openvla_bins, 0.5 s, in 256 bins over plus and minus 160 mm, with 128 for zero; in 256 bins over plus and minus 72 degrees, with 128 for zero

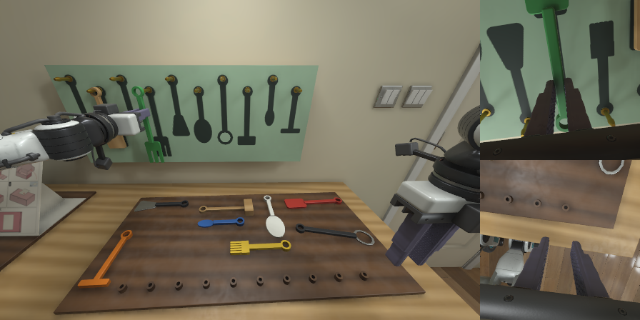R 326 189 315, 0 89 46, 100 -2 3, 34. L -317 -153 519, -1 -45 89, -100 1 -1, 15. Base. Head -1 27. Camera 491, 0 -89 -45

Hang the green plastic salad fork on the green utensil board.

128 128 128 128 128 128 68 128 113 160 130 128 128 0 128 128 128 128 128
